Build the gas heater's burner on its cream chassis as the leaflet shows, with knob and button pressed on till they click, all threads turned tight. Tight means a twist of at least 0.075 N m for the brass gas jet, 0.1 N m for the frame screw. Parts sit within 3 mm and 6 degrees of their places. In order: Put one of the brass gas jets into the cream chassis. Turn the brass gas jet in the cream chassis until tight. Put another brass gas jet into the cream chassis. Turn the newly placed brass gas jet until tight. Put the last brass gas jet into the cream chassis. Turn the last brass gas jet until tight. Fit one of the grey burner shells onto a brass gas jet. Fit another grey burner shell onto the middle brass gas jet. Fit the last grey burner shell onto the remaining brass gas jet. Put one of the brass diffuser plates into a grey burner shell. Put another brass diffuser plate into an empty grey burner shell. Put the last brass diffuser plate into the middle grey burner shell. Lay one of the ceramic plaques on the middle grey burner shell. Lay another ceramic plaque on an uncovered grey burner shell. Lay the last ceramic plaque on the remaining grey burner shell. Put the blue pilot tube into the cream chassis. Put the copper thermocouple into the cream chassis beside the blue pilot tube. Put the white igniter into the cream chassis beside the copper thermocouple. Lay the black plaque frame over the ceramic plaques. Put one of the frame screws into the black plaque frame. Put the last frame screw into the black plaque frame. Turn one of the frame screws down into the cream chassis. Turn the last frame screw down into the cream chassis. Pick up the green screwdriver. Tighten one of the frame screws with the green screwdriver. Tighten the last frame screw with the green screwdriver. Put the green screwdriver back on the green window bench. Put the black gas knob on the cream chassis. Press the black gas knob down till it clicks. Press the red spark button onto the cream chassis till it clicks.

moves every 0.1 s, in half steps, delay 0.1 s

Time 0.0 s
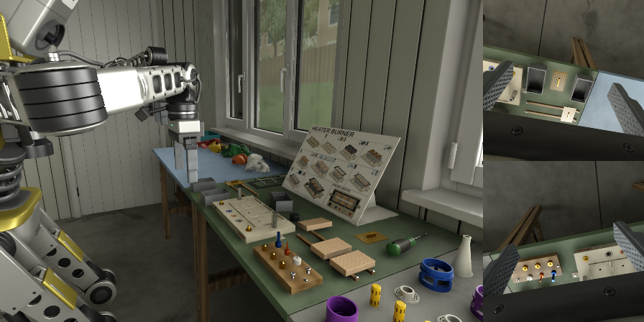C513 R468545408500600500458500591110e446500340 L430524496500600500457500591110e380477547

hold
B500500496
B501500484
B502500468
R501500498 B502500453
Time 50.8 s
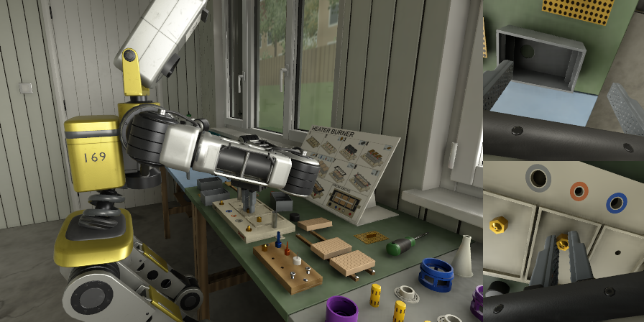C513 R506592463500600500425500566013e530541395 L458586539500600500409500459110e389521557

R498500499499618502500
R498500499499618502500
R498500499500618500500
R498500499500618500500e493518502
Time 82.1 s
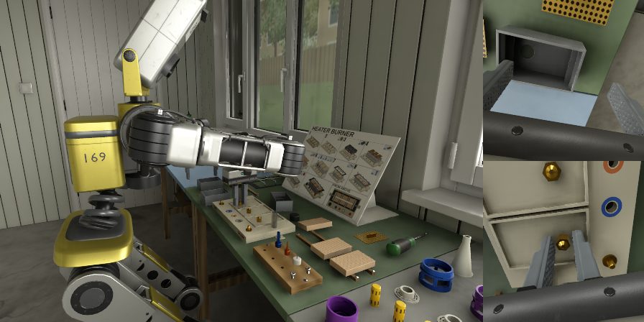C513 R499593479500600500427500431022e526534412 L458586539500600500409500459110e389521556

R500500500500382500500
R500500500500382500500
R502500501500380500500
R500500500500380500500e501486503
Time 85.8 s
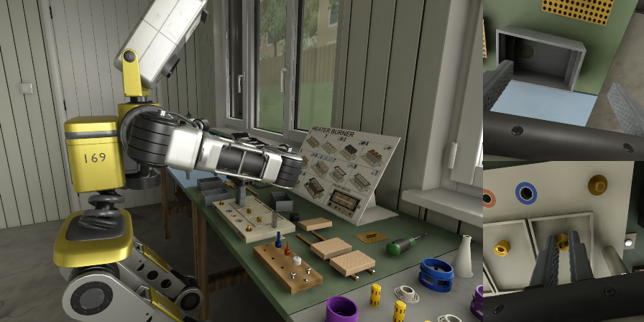C513 R499593479500600500457500590013e524543412 L458586539500600500409500459110e389521556

R500500500500620500500
R500500500498620499500
R500500500498618499500e491520501
R500500500500592500500
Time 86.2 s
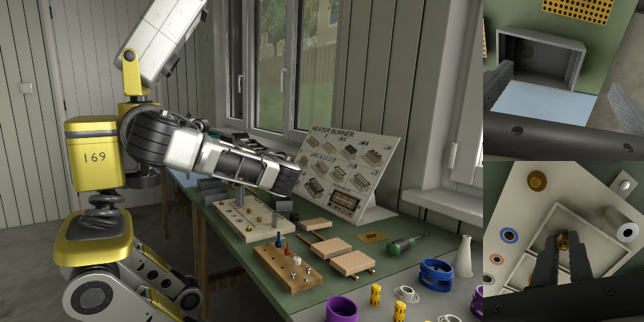C513 R499593479500600500542500591013e522548412 L458586539500600500409500459110e389521557

R500500500500546500500
hold
R500500500500502500500
hold
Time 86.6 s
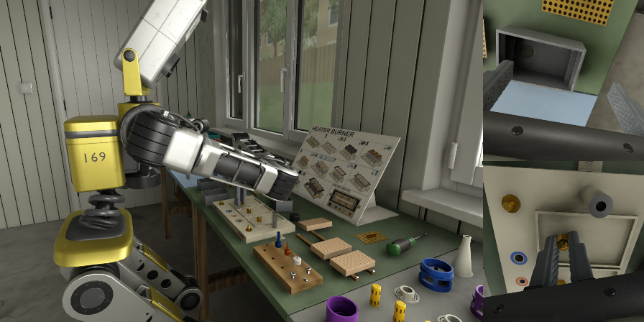C513 R499593479500600500575501566013e522550412 L458586539500600500409500459110e389521557

hold
R500500500500500500510 L519496505
R500500500500492500509 L535494509
R500500500500456500500 L537512510
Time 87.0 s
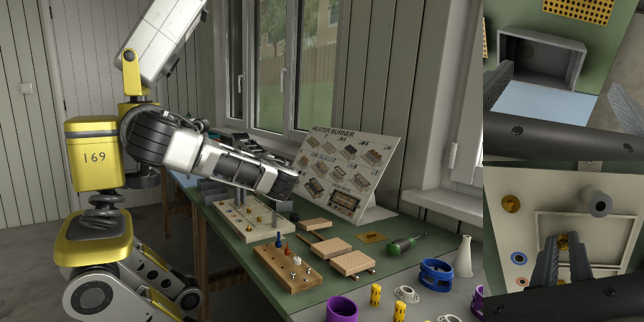C513 R499593479500600500576500566015e522550412 L459586539500600500409500459110e390521557

R500500500500416500500 L528534506
R500500500500398500500 L516540504
R500500500500394500500e511474500 L506532502
R500498500500392500500 L500516500
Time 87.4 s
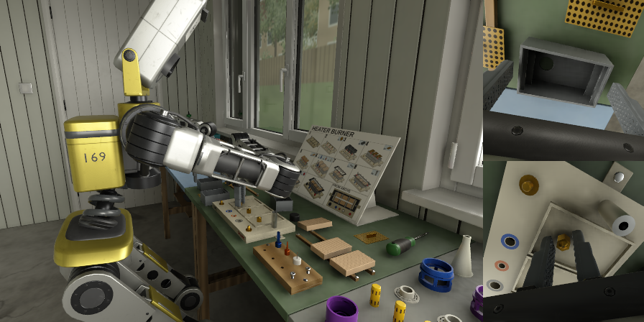C513 R499593479500600500534500594022e523547412 L465591541500600500409499459110e398521559

R500498500499392502500
R500500500499394502500 L500500500
R500500500500394500500
R500500500502394501500e506480500
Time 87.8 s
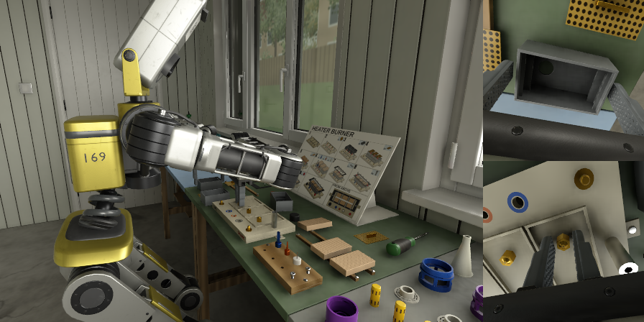C513 R499593479500600499458500591022e524542412 L466593541500600500409500459110e398521559

R500500500500394500500
R500500500500394500500
R500500500500392500500
R500500500499392502500
